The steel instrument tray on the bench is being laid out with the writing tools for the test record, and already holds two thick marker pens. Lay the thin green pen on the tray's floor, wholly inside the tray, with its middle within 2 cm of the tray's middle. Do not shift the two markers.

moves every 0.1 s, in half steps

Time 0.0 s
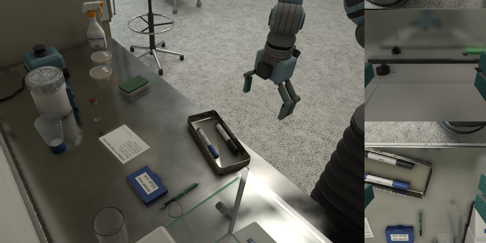C542 R556624403500600500561500421120e575528445 L646625270500600500561500421120e687526286

hold
R498498501
R490496499496506502500
R476492497492514507500
R460488497489524508500
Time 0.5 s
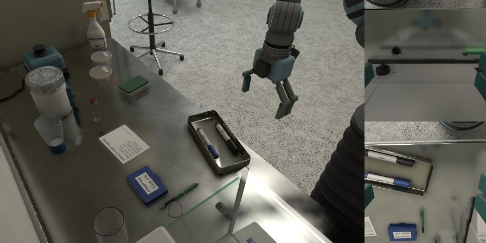C542 R554624402498600498558499418120e575530447 L646625270500600500561501421120e687526286

R444482501483532511500
R428476505478542514500
R413474508475554516500
R404474516469564514500
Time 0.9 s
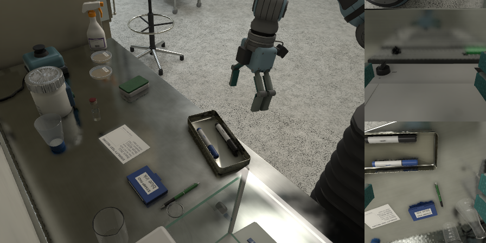C542 R539619403487598485532489406120e575539460 L646625270499600500561501421120e687526286

R397476524464574513500
R392482531459582508500
R393496537458590502500
R398512539456594494500
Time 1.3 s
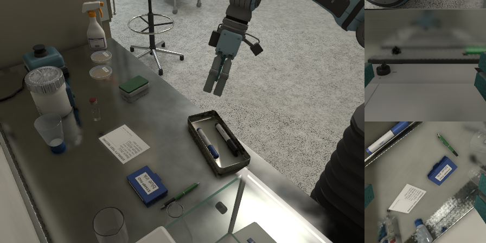C542 R518616409471590469479462410120e574562473 L646625270499600501561501421120e687526286

R404532536451600485500e486650512
R416554525451600476500
R429576504450600466500
R447592478453594459500
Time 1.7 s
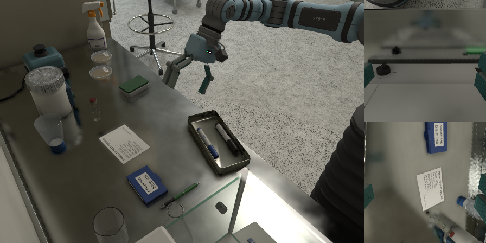C542 R501625415462584462423448463120e570593470 L646625270499600500561501421120e687526286

R464602454456590453500
R477604437468586449500
R490596426481582449500
R502584419493576449500
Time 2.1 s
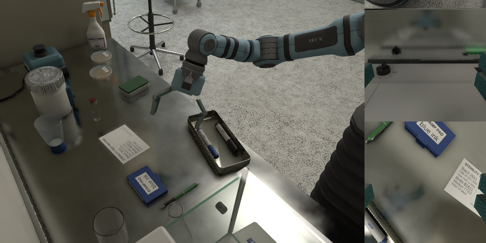C542 R495646404470587461406481528120e565615449 L645625270500600500561500421120e687526286

R516570412501570452500
R529552407508560457500
R537532409514550463500
R541516416515542469500
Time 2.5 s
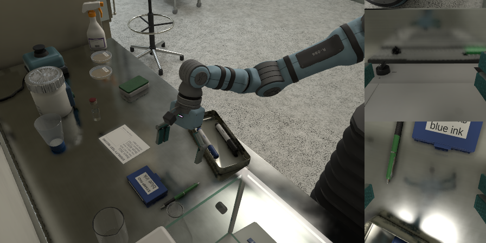C542 R500658386486596474425508566120e561620422 L645625270500600500561500421120e687526286

R542506425514534476500
R537498442513524482500
R527496458511516487500
R517496477507508492500
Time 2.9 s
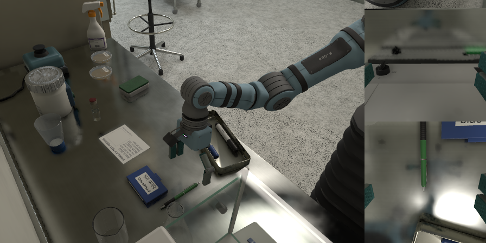C542 R507659373496599483440511580120e562618406 L646625270500600500561500421120e687526286

hold
R502500499
hold
hold
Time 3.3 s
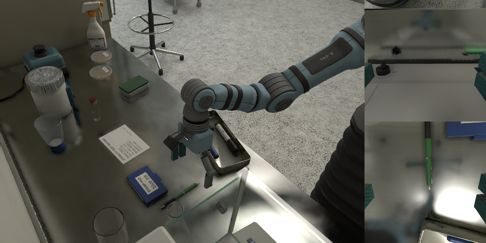C542 R508658372498599486442511581120e562617405 L646625270500600500561500421120e687526286

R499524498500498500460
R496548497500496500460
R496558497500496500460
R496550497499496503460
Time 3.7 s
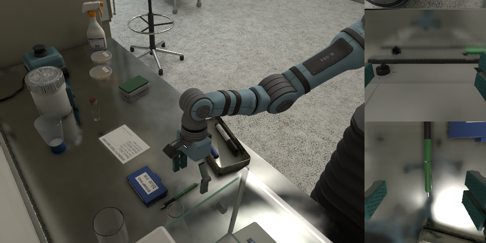C542 R507666371499599486441511580085e562618404 L646625270500600500561500421120e687526286

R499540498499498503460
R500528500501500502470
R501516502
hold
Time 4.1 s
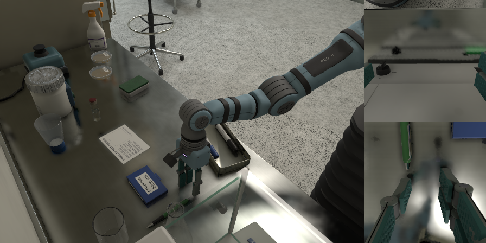C542 R507673371498599486440510579036e563619404 L646625270500600500561500421120e687526286

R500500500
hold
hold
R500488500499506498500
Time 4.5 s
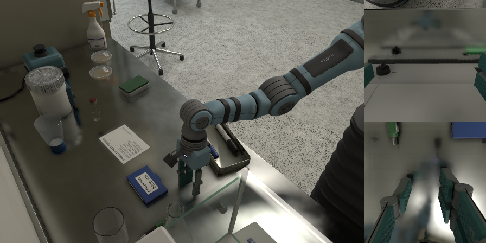C542 R507673371498599486440510579036e563619404 L646625270500600500561500421120e687526286

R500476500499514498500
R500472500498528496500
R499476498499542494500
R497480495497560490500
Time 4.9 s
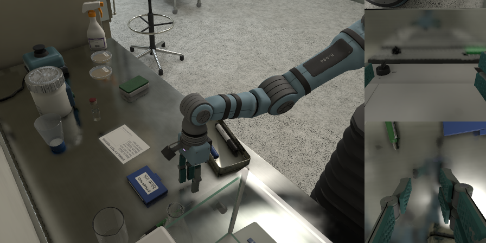C542 R507668371497599485456512589036e563619404 L646625270500600500561500421120e687526286

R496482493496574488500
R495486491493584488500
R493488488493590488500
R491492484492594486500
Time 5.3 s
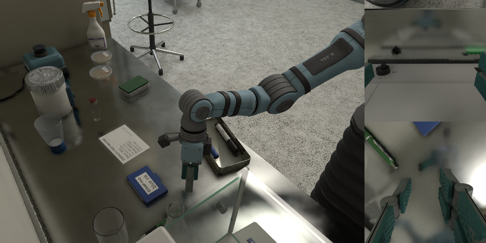C542 R506665369497598483513517598036e562617403 L646625270500600500561500421120e687526286

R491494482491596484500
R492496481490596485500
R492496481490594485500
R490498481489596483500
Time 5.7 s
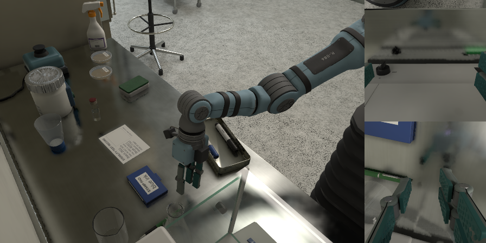C542 R504664365495598479574518565036e561615402 L646625270500600500561500421120e687526286

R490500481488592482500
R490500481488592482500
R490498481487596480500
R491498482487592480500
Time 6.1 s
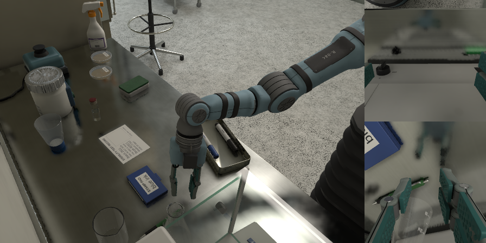C542 R502664361493597475600508503036e561613400 L646625270500600500561500421120e687526286

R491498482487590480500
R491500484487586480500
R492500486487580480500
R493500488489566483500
